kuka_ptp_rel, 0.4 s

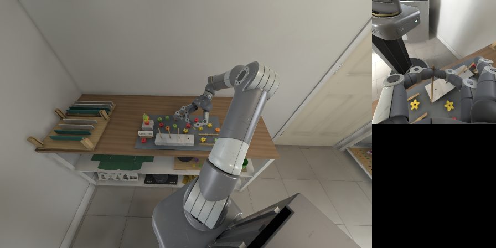R joints 66 47 34 90 -35 125 -101, 413 -189 201, -33 80 -49, 92 40 3, 0, tips 0 -13 158, 30 100 173, 0 8 160, -30 106 172. Torso joints 703. Base. Head -33 49. Camera 5 114 789, 55 -36 -75, -55 -84 0

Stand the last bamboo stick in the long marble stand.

PTP_REL {A1 4.39, A2 0.92, A3 -3.07, A4 3.28, A5 13.76, A6 -3.97, A7 5.39}
GRIP(0.5)
